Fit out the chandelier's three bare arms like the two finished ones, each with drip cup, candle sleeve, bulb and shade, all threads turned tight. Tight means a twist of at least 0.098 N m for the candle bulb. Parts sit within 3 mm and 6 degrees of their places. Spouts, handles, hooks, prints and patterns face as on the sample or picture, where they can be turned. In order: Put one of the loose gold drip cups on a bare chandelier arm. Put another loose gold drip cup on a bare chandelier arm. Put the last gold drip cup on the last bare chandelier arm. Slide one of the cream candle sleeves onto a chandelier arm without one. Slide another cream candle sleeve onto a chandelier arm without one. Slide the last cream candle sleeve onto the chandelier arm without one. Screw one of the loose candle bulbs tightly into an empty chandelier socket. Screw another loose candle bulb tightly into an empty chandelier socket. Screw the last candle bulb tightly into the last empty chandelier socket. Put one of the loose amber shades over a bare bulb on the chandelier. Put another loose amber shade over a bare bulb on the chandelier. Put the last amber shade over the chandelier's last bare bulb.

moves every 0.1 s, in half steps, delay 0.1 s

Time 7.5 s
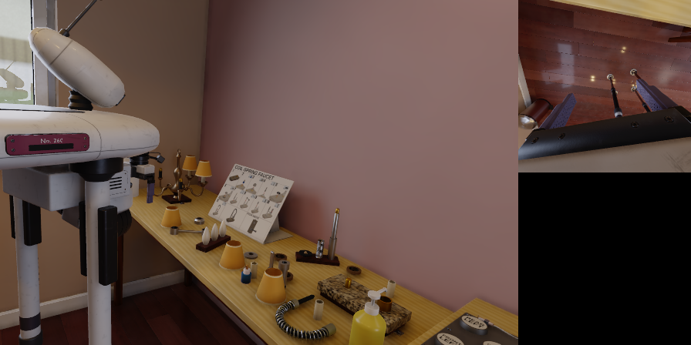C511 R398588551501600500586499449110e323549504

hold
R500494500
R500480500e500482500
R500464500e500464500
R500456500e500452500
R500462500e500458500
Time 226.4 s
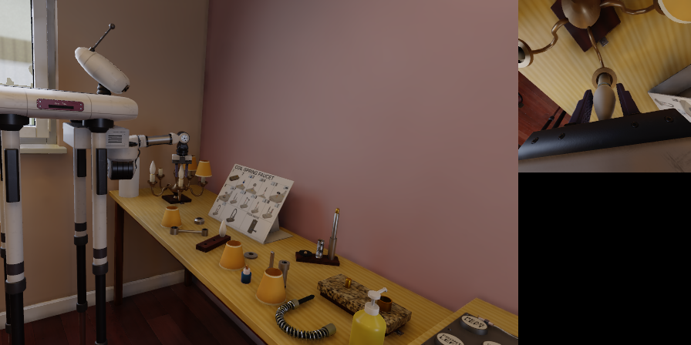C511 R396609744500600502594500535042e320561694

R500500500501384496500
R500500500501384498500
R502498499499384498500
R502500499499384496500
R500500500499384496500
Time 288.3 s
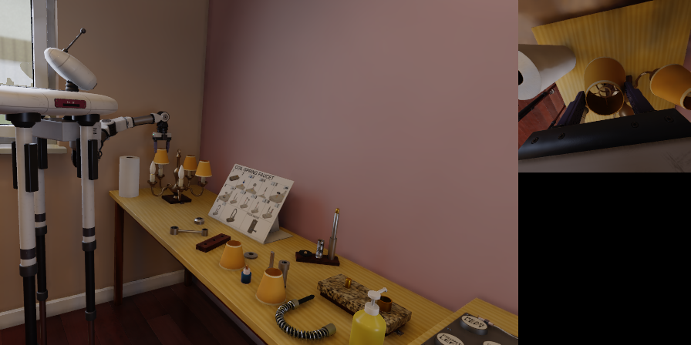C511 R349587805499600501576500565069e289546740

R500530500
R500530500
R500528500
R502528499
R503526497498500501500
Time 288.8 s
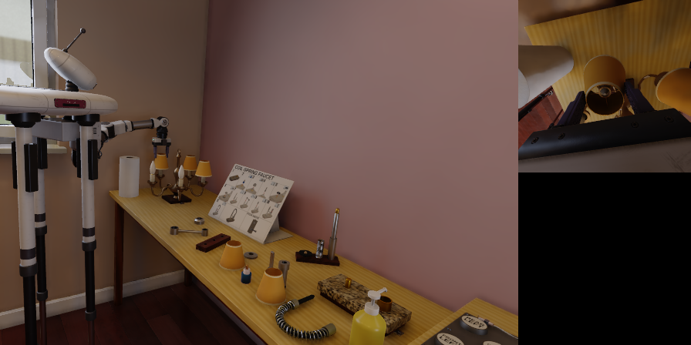C511 R348594805499600502576500565069e287549740

R503526497
hold
hold
R503528497
R503530497496500499507
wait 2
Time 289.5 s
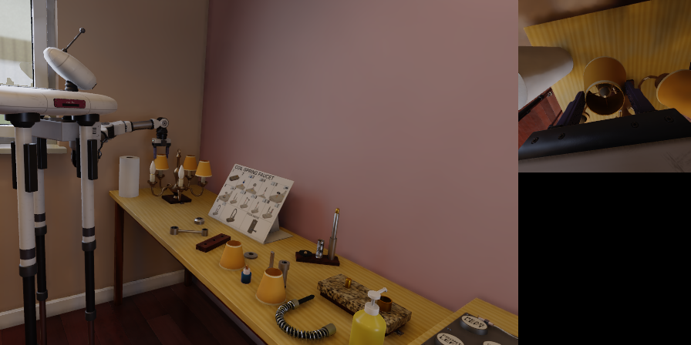C511 R348595806499600503576499565070e286550741

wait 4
R505524496496502501500
R505518496
R505512494
R505506494496500501511
hold
hold
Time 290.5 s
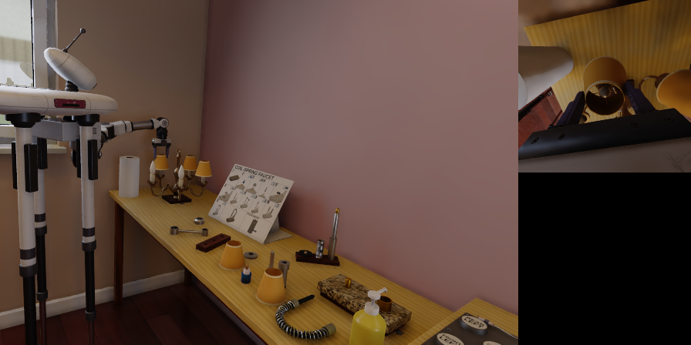C511 R348595806498600502576500565071e286550740

R505506494498502499500
hold
R500500500
hold
hold
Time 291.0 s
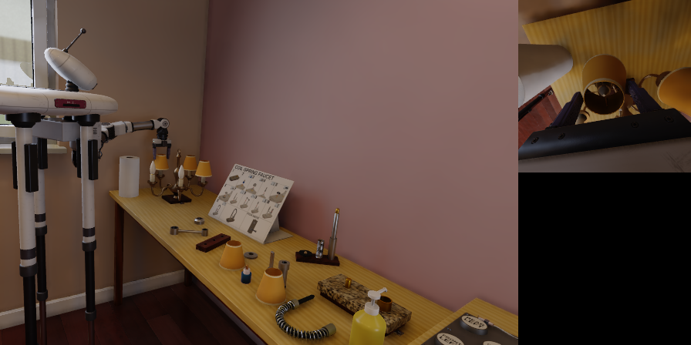C511 R349596805499600501576501565082e287550741

hold
R500490500
R500476500
R503454497500502500500
R510438491500504500500
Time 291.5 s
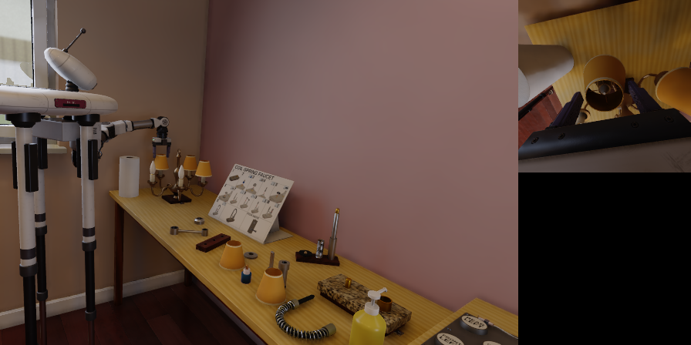C511 R349592805499600501576501565082e287549740

R520424484500508500500
R532420474501514502500
R545422462500520500500
R555430455500522500500
R554440455500522500500
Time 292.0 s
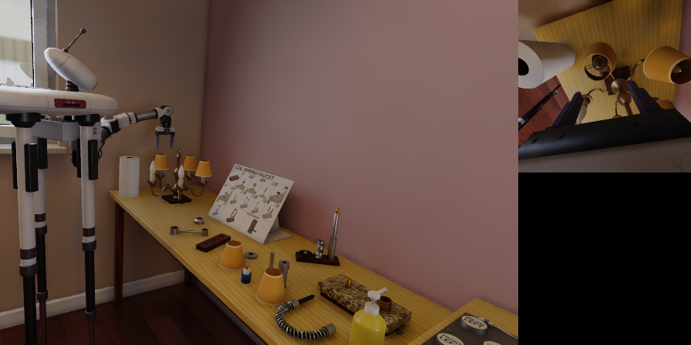C511 R356574799499600501583501556082e293540738

R549448461500520500500
R535464471500516500500
R522476481500510500500
R510490491
hold
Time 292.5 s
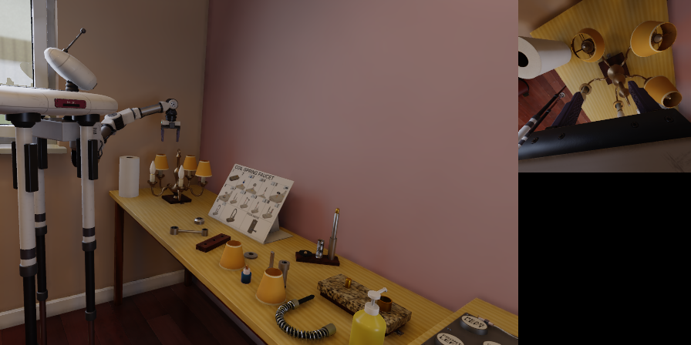C511 R365563791499600501590501544082e300535736

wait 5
R498502501
hold
hold
hold
B500499498
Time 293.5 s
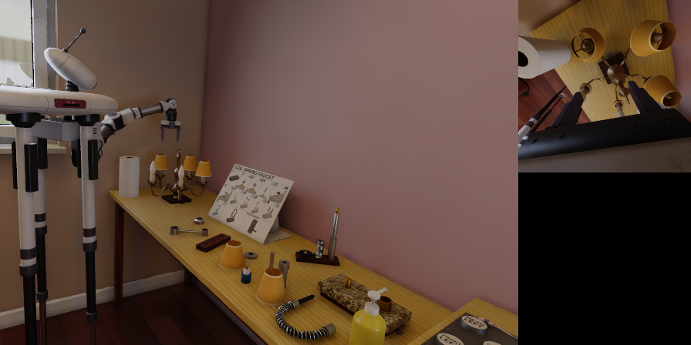C511 R365564791499600501590500545082e300535736

B500496492
B500491483
B500487473
R504500499 B500482463
B499478454
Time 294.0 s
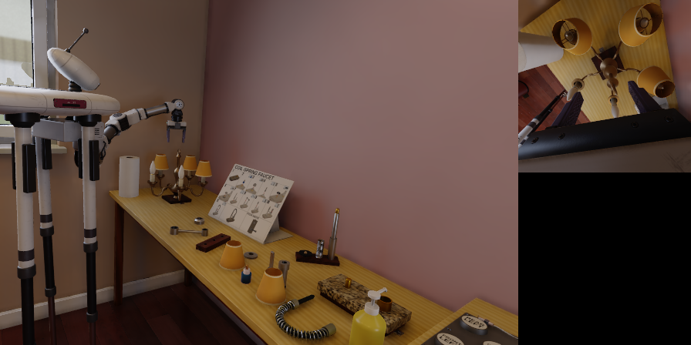C511 R379564785499600501592500540082e308535734

B499474446
B499470439
B499467433
B498464427
B498463422
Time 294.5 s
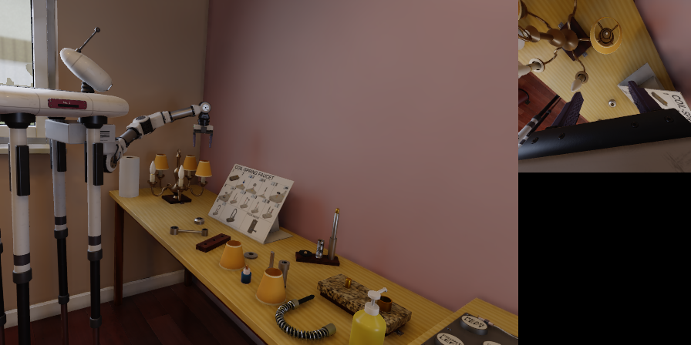C511 R427564754499600501598500520082e346535720

B498461418
B498459416
B497458414
B497458413
B497459414
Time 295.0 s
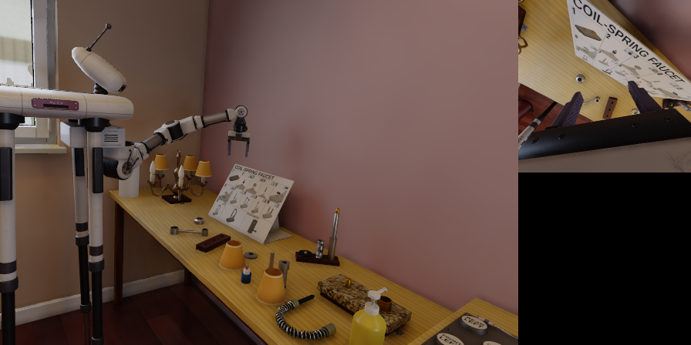C511 R483564695499600501600501491082e394535686

B498459416
B498461419
B498463423
B498465428
B498468434
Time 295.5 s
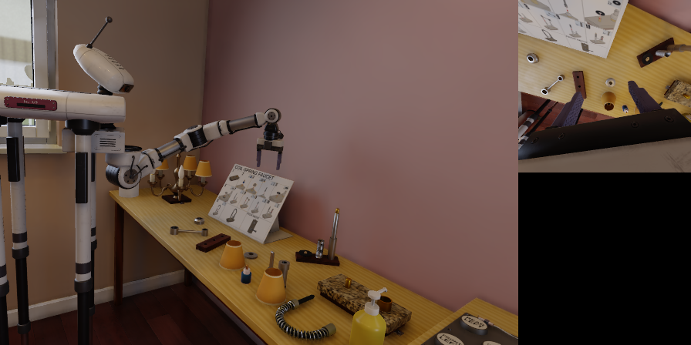C511 R519564624500600502593501464082e432535639

B499471440
B499475448
B500479457
B500483466
B500488474
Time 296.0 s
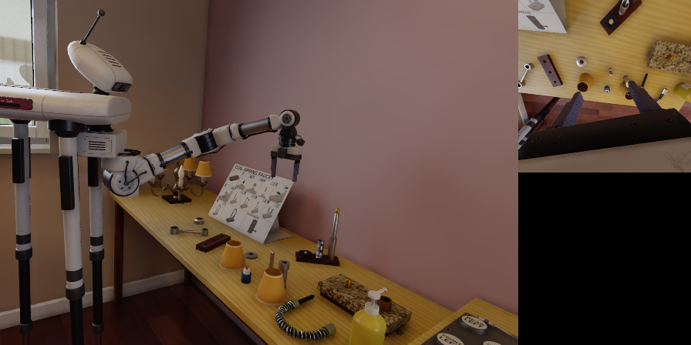C511 R531564572500600502585501447082e449535601

B500493484
hold
hold
R500502500 B500500500
R500512492500502500500
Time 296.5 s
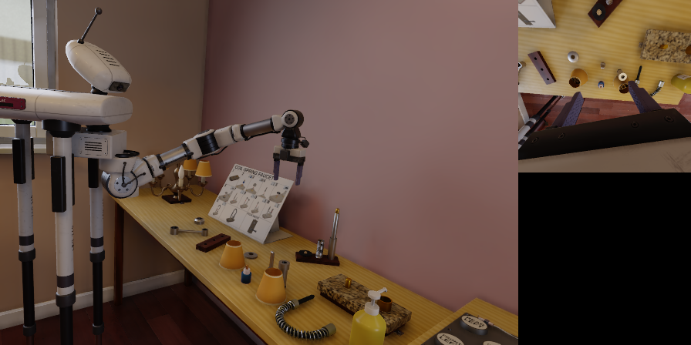C511 R532564562500600501583501444082e452535592

R497526482500506500500
R496550472500510500500
R493572460500514500500
R491590448500518500500
R491598440500522500500
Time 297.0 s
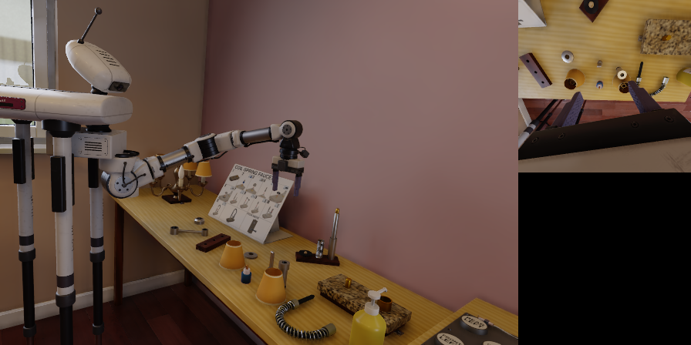C511 R531575555501600502578500438082e453539594

R490602438500522500500
R490604438498522501500
R490604438498522501500
R490602438500522500500
R490602438500522500500
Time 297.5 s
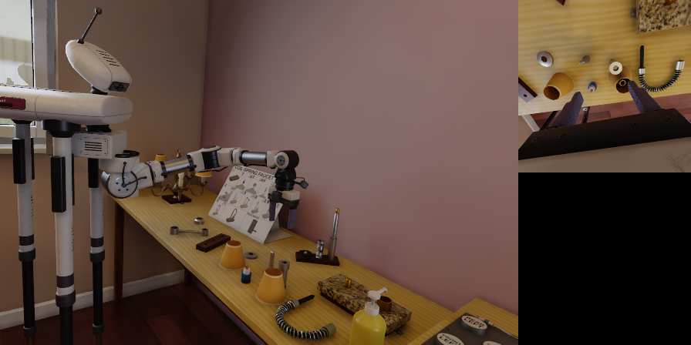C511 R529601540501600501565500424082e457551595

R491602440500522500500
R493596446498520501500
R493584454498518501500
R494562466500512500500
R496542478500508500500
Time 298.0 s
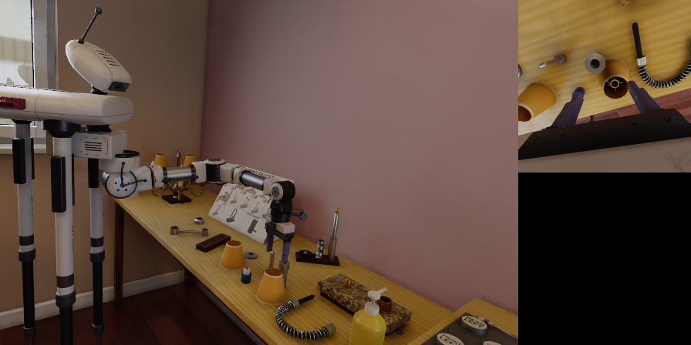C511 R527624526500600501550500414082e462562590

R499520490
hold
hold
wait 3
R501498502
hold
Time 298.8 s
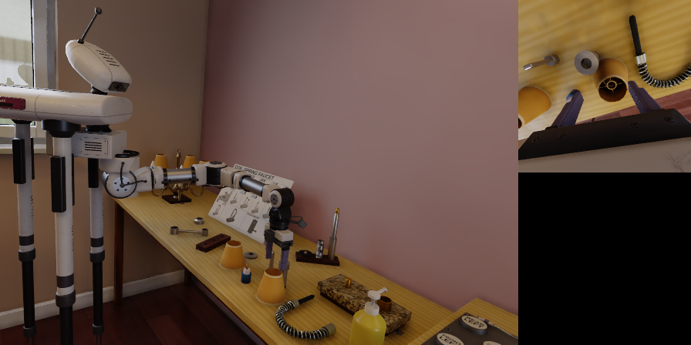C511 R526628524501600501548500413082e463565589

hold
hold
R498502494
R496506487
R496516478500502500500
R495524476
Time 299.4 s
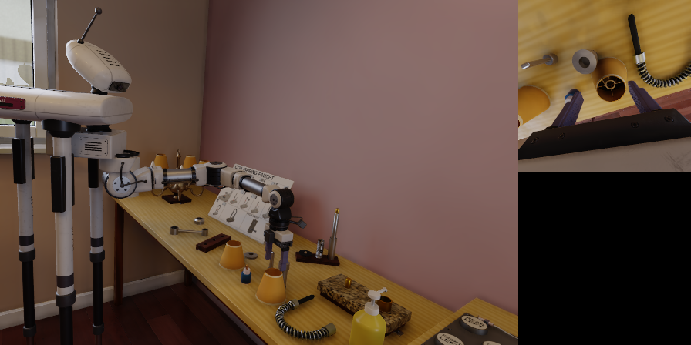C511 R526628523501600501549500413082e463565588

R497532482
R499536490
R499536498
R500532500
R500522500
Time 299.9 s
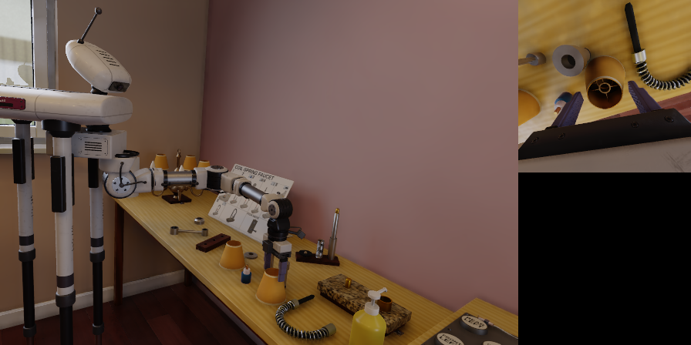C511 R525637520501600501548500412082e464569586

R502512499
hold
R500502500
hold
R500500500500500500497
R500500500
hold
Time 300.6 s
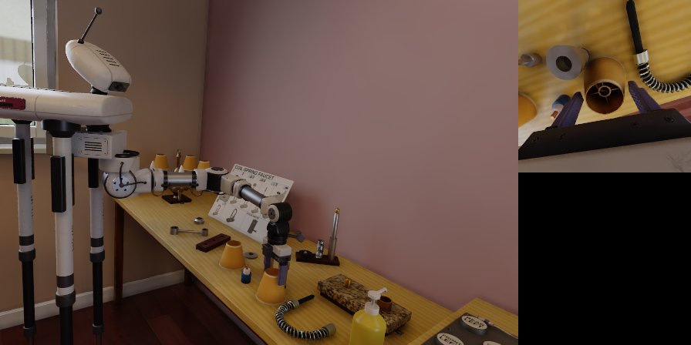C511 R525639520501600501548500412082e464571586

hold
R500500500500500500497
hold
R500500500500500500497
hold
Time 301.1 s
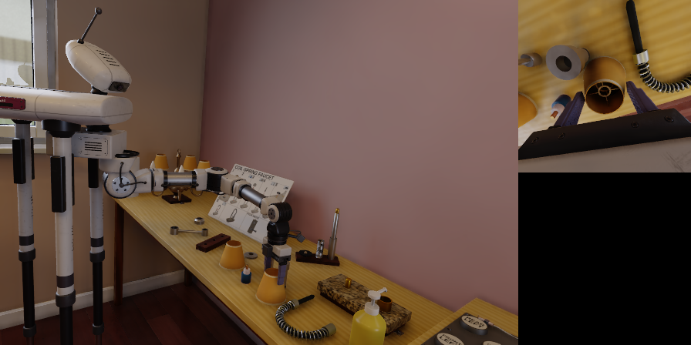C511 R525639519501600501548500412073e464571586

R500500500500500500497
hold
R500500500500500500497
hold
R500500500500500500497
R500500500500500500497
R500500500500500500497
R500500500500500500497
hold
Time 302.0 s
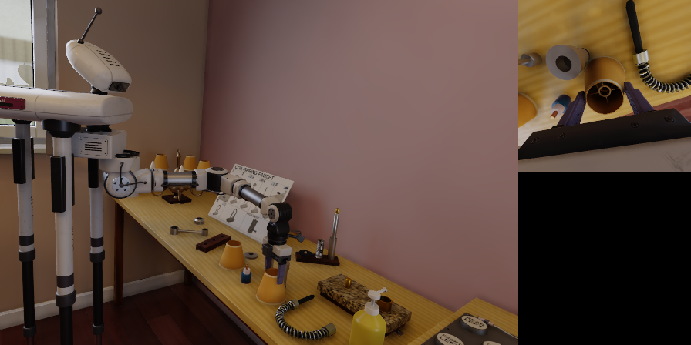C511 R525639519501600501548500412068e464571586

R500498500500500500497
R499496498
R497490497
R496474495
R496454495
R496426495
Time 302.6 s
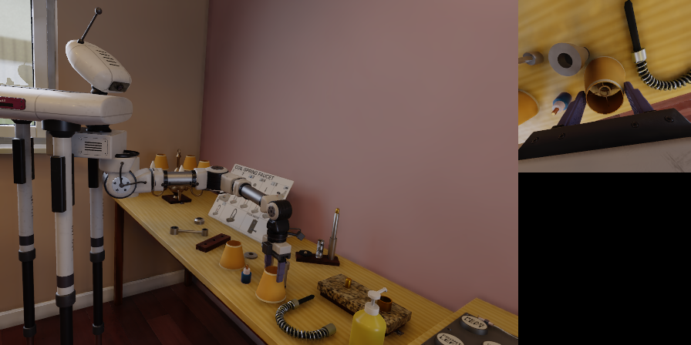C511 R525636519501600501548500412068e464570586

R497408497
R496394501
R496390507
R495398524500494500500
R493412546500490500500
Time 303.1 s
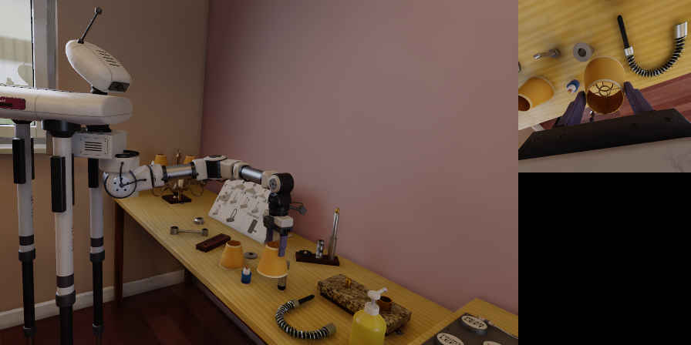C511 R524611519501600500548500412068e463558586

R488432572500484500500
R483444590500480500500
R476454603501474502500
R475454607502474501500
R473456608500474500500
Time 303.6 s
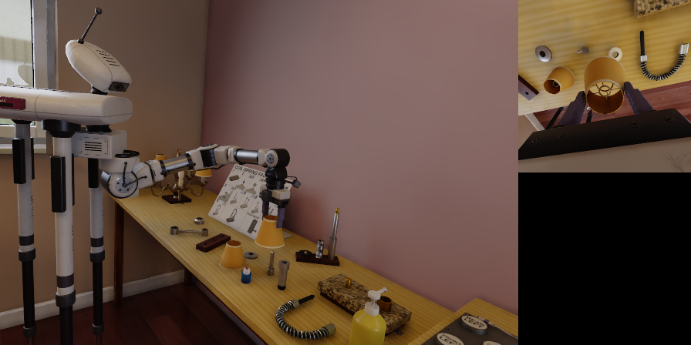C511 R520596540501600501562500422068e455549598

R473454606500474500500
R473454606500472500500
R473454606501474502500
R473454608501474502500
R475454607500474500500
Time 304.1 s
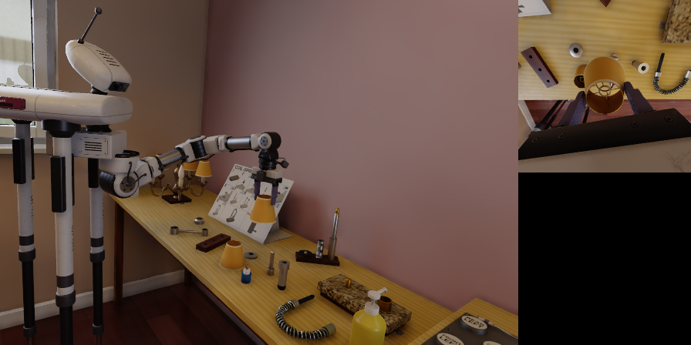C511 R513584566501600501578500438068e440544613

R475454605500474500500
R475454605500474500500
R473454606501472502500
R475454605502472499500
R477458598502476499500
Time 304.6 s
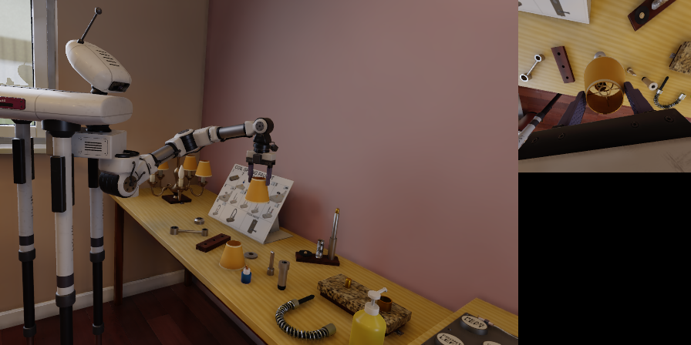C511 R507572593500600500591500458068e426539622

R479462585500480500500
R485472563501484502500
R491482542500490500500
R495492520502494499500
hold
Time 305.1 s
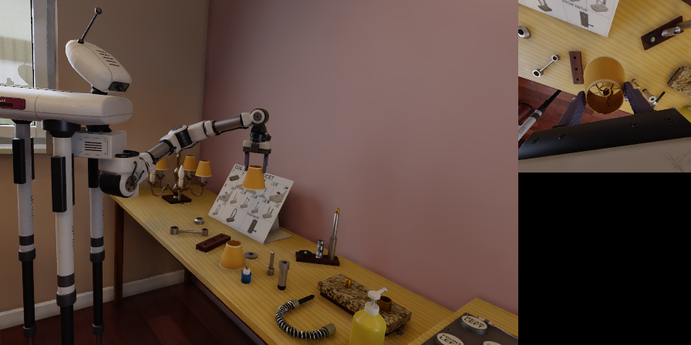C511 R503565610501600501596499471068e419536625

R500500500
hold
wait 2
B500500501
B499504507
B497510519
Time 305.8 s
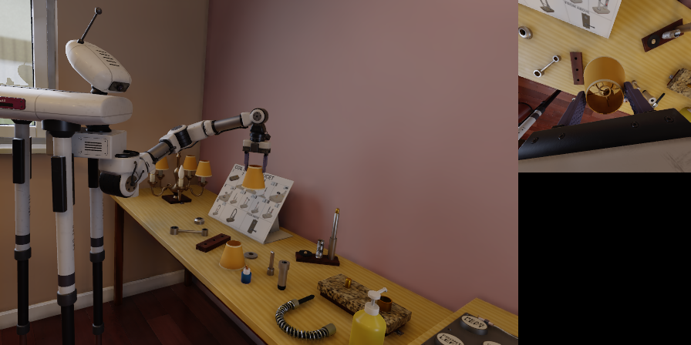C511 R502565611501600501596500472068e418536625

B494517534
B492524548
B489530560
B488534569
B486537575
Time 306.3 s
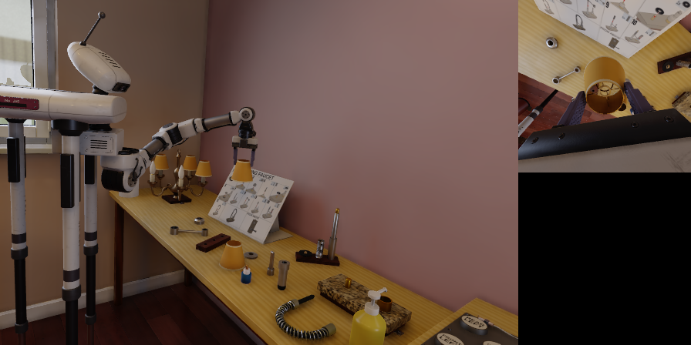C511 R485565647500600502599500487068e403536645

B486538578
B485538577
B486536574
B488533567
B490529559
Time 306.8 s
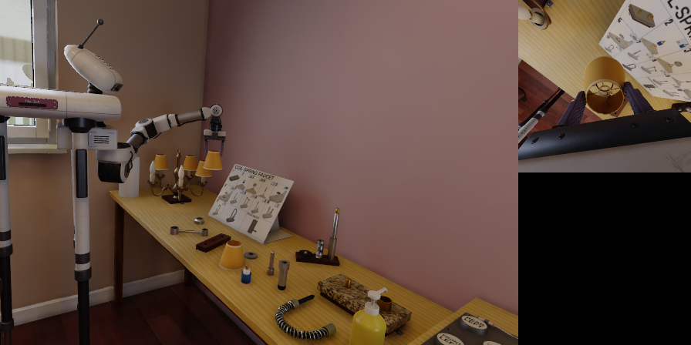C511 R442565703500600501599500513068e363536679

B492523547
B494517534
B497509518
hold
hold
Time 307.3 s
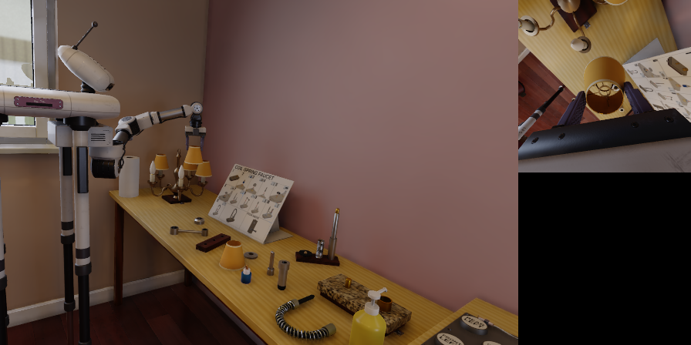C511 R416565726500600501597499525068e337536694

hold
hold
hold
hold
hold
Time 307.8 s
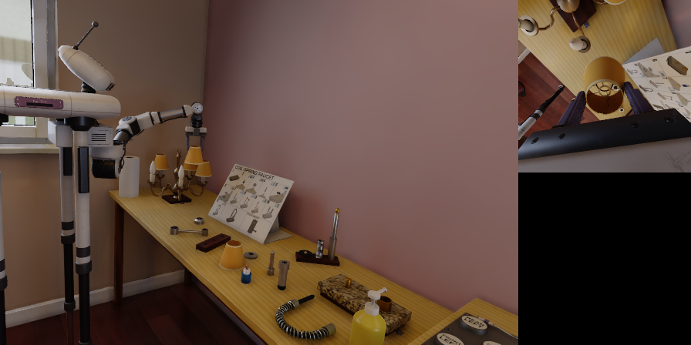C511 R417565725500600502597500525068e337536694

R492496507500498500500
R482490518500494500500
R468480532500488500500
R455474545500484500500
R440466559500480500500
R432462568500476500500
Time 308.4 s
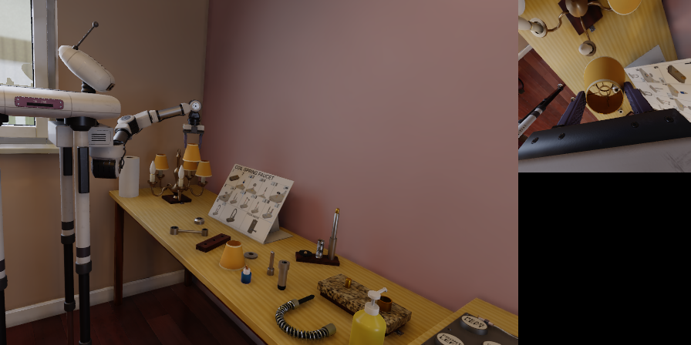C511 R411561731500600501595500532068e335534693

R429458571500476500500
R429460571500476500500
R430468568500476500500
R436482565500478500500
R447510553500482500500
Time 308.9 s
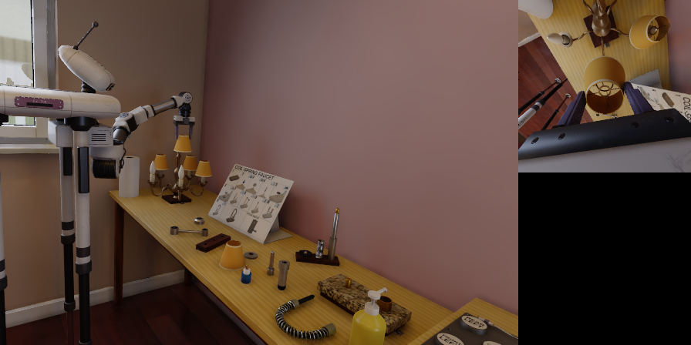C511 R394552748500600501586500551068e334531692

R461538538500486500500
R478562523
R491568511
R499558502
R500540500
